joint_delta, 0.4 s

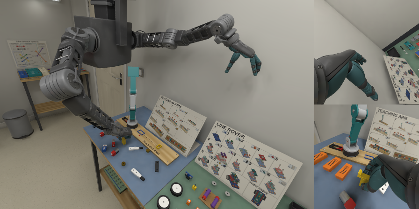R joints 66 45 -138 100 12 7 57, 246 -148 905, -30 13 -94, 35 94 2, 30, tips 15 25 124, 24 70 126, 6 70 125, -10 40 65. L joints 95 -7 -63 27 34 -73 28, 790 54 1452, 14 25 -96, -99 2 -14, 96, tips 15 12 123, 21 -106 124, 4 -106 125, -13 -107 122. Torso joints 624. Base. Camera 771 -719 1591, -40 78 -47, 86 50 10

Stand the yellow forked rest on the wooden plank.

R372589645609338280445501t500500500i500501500m500500500r500500501 L501499500497500501499500t500500500i500500500m500500500
